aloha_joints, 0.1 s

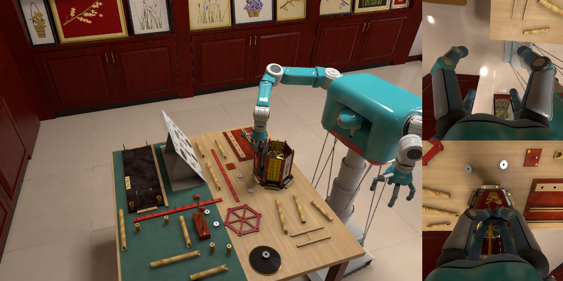R joints 92 43 -93 81 -78 74 15, 524 -175 207, 0 0 -100, -79 -62 0, 5, tips 0 -9 122, 9 0 123, 0 10 122, -9 0 123. L joints 97 106 -85 128 -69 88 -7, 315 403 343, -1 -1 -100, 67 -74 0, 106, tips 0 60 123, 59 0 123, 0 -60 124, -60 0 123. Torso joints 528. Base. Camera 1228 865 1178, -31 -74 -59, -92 40 -2
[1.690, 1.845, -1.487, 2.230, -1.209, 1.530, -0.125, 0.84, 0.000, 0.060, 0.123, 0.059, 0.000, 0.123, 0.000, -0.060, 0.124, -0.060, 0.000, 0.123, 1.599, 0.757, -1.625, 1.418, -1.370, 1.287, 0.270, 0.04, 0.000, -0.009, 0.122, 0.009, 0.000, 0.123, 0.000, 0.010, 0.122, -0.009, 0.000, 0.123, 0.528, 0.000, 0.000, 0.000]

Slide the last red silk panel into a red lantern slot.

[1.690, 1.845, -1.487, 2.230, -1.209, 1.530, -0.125, 0.84, 0.000, 0.060, 0.124, 0.060, 0.000, 0.123, 0.000, -0.060, 0.123, -0.060, 0.000, 0.124, 1.596, 0.758, -1.629, 1.459, -1.382, 1.273, 0.308, 0.00, 0.000, 0.003, 0.115, -0.009, -0.001, 0.112, 0.000, -0.008, 0.111, 0.010, -0.001, 0.111, 0.528, 0.000, 0.000, 0.000]
